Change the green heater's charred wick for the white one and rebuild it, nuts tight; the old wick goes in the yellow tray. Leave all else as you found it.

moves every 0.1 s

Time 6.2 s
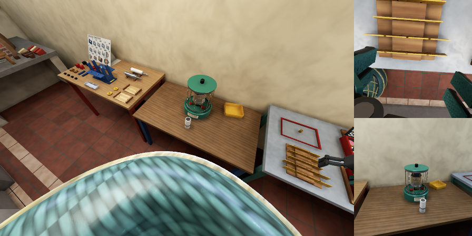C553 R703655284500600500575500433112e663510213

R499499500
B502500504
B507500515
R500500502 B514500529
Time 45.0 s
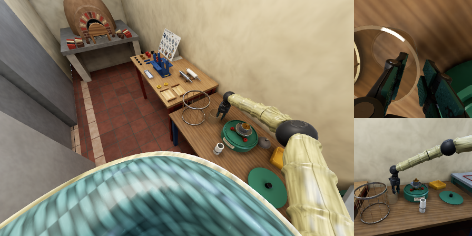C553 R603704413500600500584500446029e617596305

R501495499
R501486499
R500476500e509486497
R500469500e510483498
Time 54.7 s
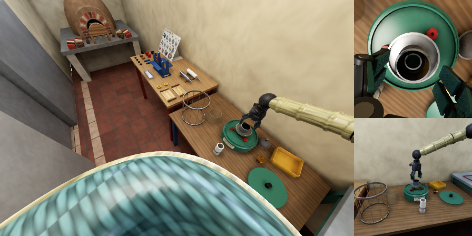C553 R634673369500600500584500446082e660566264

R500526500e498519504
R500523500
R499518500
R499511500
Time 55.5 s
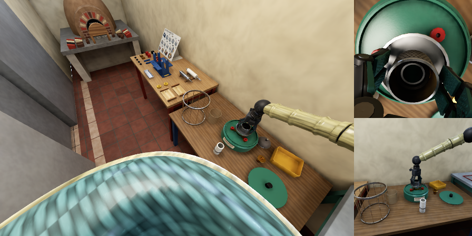C553 R634684370500600500584500446082e659572266

hold
hold
hold
hold
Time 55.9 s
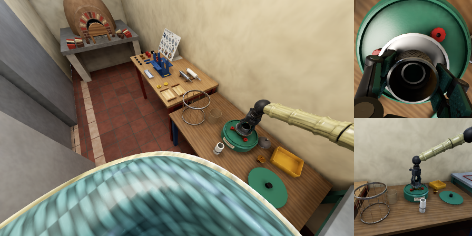C553 R634684370500600500584500446064e659572266

hold
R500490500
R500479500e503489495
R500470500e504486494
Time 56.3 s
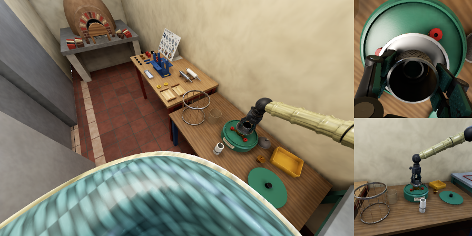C553 R634679369500600500584500446064e660571265

R500467499e504483493
R499465500e503480494
R499465498e503481494
R495469484
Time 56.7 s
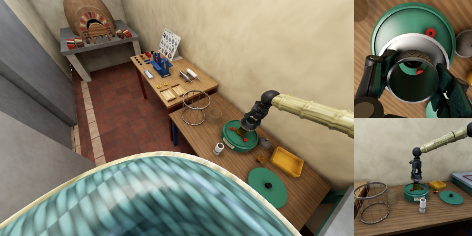C553 R634664368500600500584500446064e661562262

R492479469
R489496459e514490471
R487512454e514501471
R486522452e513506472
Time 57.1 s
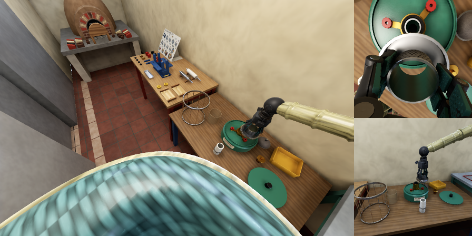C553 R629664350500600501584500446064e667558250

R487522453e512506472
R486521452e511505472
R486521453e509506475
R487526456e508509478
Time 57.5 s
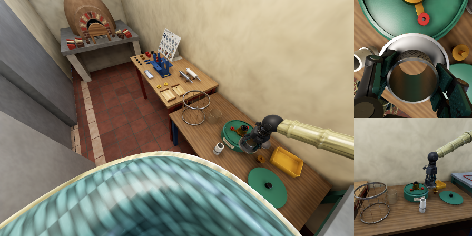C553 R623674330500600501584500446064e672560238

R489531459e507514480
R490536464e505519485
R491541469e503524491
R493545478e501525497
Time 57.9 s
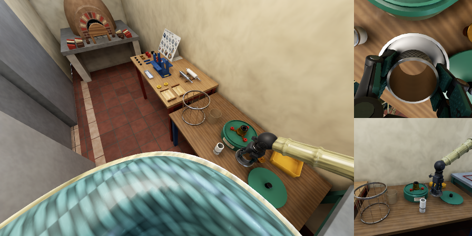C553 R619692315500600500584500446064e674568232

R495547485e499528502
R497542492e497526506
R498533496e497520506
R499523499e497516505
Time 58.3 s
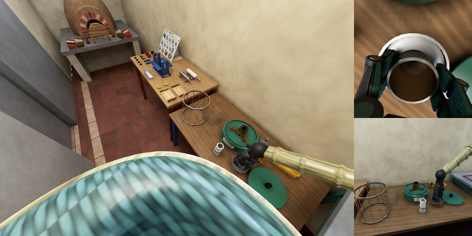C553 R618709311500600500584500446064e673579233

R499516500
R500507501
hold
hold
R500500500500500500518
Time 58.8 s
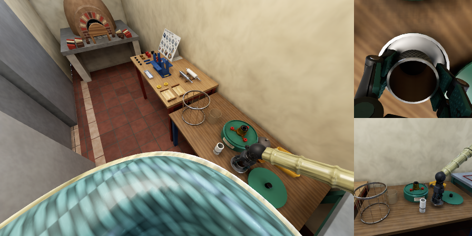C553 R618712312500600500584500446064e673582234

hold
hold
hold
R499495500
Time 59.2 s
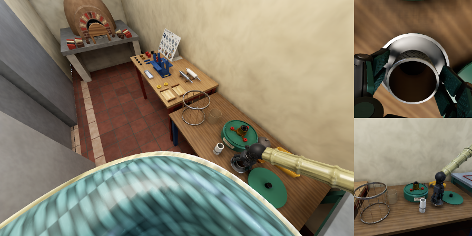C553 R618712312500600500584500446083e673582234

R499485500
R500476500
R500469500e504482491
R501464503500503500496e504480490
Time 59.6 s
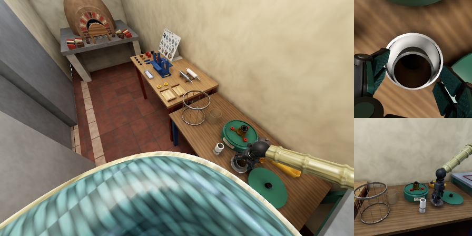C553 R618702312500600500584500446083e674576232

R504459508500508500500e503477492
R507458517499515500490e502479497
R511464527499524500500
R515472536500531500489
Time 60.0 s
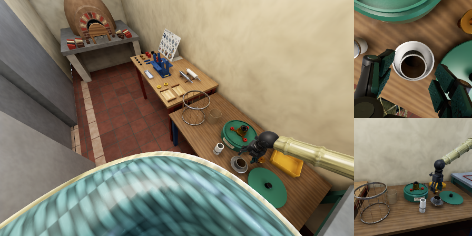C553 R621686319500600500570500428069e674567231

R517478542500536500500e495496517
R518483542500538500488e494499520
R518484542500538500500e492499522
R518486542500538500488e492498523
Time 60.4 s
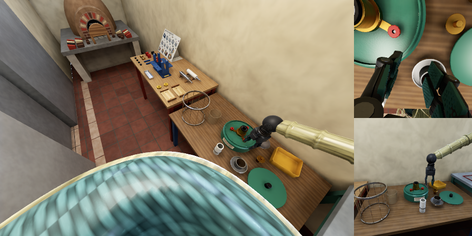C553 R629677337500600500520500402046e672565240

R516491542500538500500e491502524
R514501535501530499500
R508524519500517499500
R503532507500507500500
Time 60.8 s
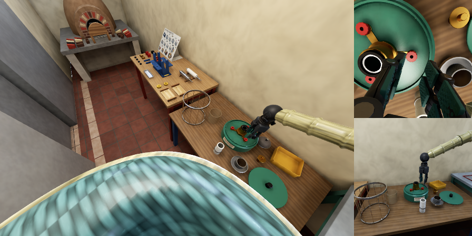C553 R635677351500600499476499403035e668567250

R501527501501502500500e498518504
R500516500e500514499
R499507499
hold
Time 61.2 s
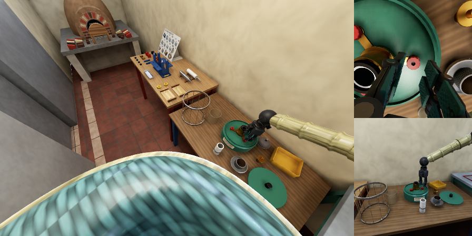C553 R635687352500600500474500403035e667574251

hold
R500507500
R500515499
R500519499
